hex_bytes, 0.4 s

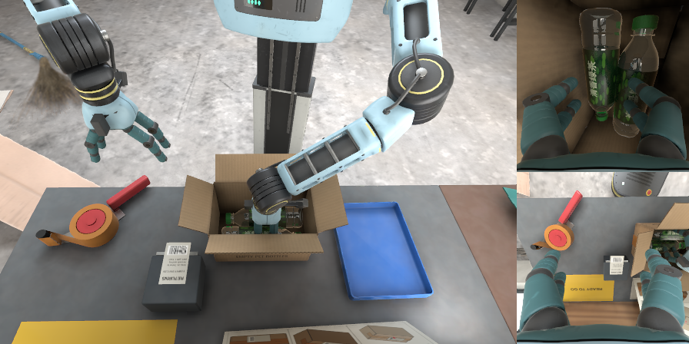R -254 428 387, 0 100 0, 100 0 1, 112, tips 19 -66 131, 19 66 131, -19 66 131, -19 -66 131. L 22 648 364, 0 95 31, 1 31 -95, 67, tips 19 42 131, 19 -42 131, -19 -41 131, -19 40 131. Base. Camera 739, 1 79 61, 100 -1 0

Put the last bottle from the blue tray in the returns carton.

7E67E48248008008000008008008008008008008008008008008008007FD7906B28008008006578008008008008008008008008008008107FF800800800
